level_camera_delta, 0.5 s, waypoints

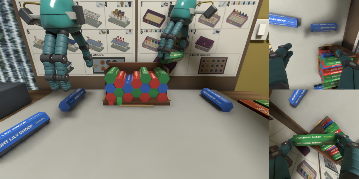R 129 26 412, -11 99 11, -67 1 -74, 110, tips 0 -64 146, 12 63 147, -12 63 147. L -142 61 292, 1 99 17, 9 -17 98, 121, tips 0 69 145, 12 -68 147, -12 -68 147. Base. Head 0 21. Camera 193, 0 35 94, 100 0 0

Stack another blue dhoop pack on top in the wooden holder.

R398501468499436500485t500510501i500492501m500492501 L417543403481511502499t500500500i500500500m500501500 B500500500 E500499
